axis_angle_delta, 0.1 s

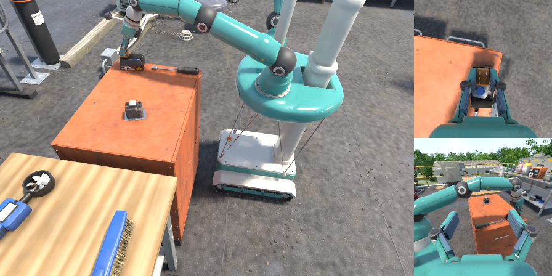R 405 -121 1174, 27 96 -7, 96 -27 2, 96. L 757 126 939, 44 7 -90, 15 -99 0, 27. Camera 254 1102 1496, 6 -67 -74, -99 -14 5

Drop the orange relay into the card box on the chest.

right position: 0.0 0.0 0.0
left position: -0.1 0.1 -1.0; rotation: -0.38 -0.91 -0.15 0.1; gripper: 4.1
